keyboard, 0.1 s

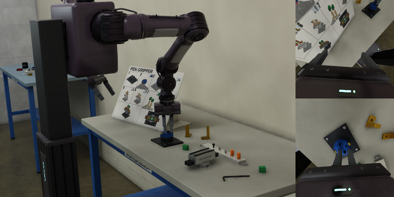R 62 560 1846, 0 100 0, 100 0 2, 17. L -228 465 2179, 53 82 -22, -38 0 -93, 110. Base. Camera 621, -1 22 98, 100 5 0

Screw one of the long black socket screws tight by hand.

R> q12
